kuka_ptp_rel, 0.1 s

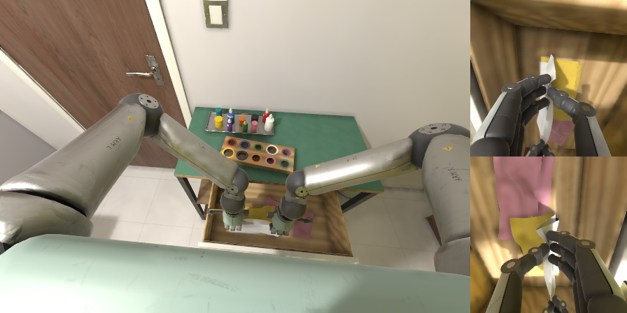R joints 77 30 -128 119 -54 -31 -7, 311 -149 744, 1 0 -100, -100 0 -1, 0, tips 0 -8 144, 23 5 145, 0 9 147, -23 5 145. L joints 79 6 -127 109 -56 -23 9, 313 27 742, 1 -1 -100, 100 0 1, 0, tips 0 7 144, 23 -5 145, 0 -11 147, -23 -5 145. Torso joints 776. Base. Head 5 56. Camera 126 5 1490, 55 5 -83, 9 -100 0

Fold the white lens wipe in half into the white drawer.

R: PTP_REL {A1 -0.64, A2 0.28, A3 0.45, A4 -0.65, A5 0.23, A6 -0.77, A7 -0.93}
L: PTP_REL {A1 0.24, A2 -0.19, A3 -0.75, A4 -0.58, A5 1.09, A6 -0.03, A7 -0.54}
L: GRIP(0.5)
